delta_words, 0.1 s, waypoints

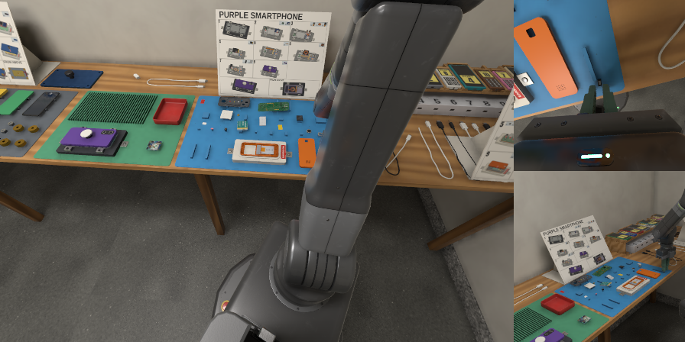R 233 572 433, -1 100 1, 96 1 -28, 12. Base. Camera 598, 0 81 58, 100 0 0

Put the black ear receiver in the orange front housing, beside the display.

R right 2 down 3 ccw 1 B500500500
